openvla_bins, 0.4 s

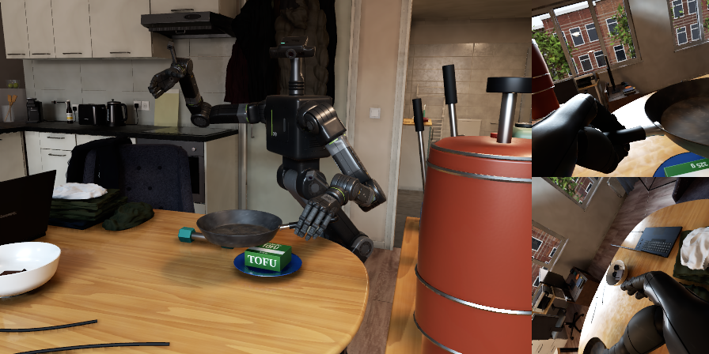R -373 -358 1637, 37 39 -84, -88 42 -20, 96, tips 15 -12 123, 21 106 124, 4 106 125, -13 107 122, -28 104 102. L 91 147 1174, -56 81 -15, 21 32 92, 0, tips 15 -40 122, 21 -48 125, 4 -45 122, -13 -47 122, -28 -52 109. Camera 1306, 1 -98 -21

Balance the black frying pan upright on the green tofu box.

129 128 128 128 128 128 255 128 128 128 128 128 128 128 128 128 128 128 128 128 128 128 178 132 160 128 118 126 1 128 128 128 128 128 128 128 128 128 128 128 128 128 128 128
